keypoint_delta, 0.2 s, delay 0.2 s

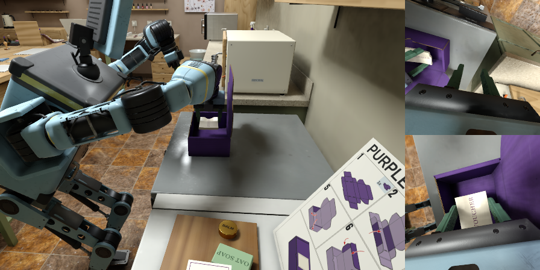R 25 408 887, 2 94 34, 100 0 -5, 69. L -88 305 1081, 38 93 0, -1 1 100, 40. Base. Camera 491, 0 48 88, 100 0 0

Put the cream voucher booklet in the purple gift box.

R501557500511500501492500501 L500500500 B500500500
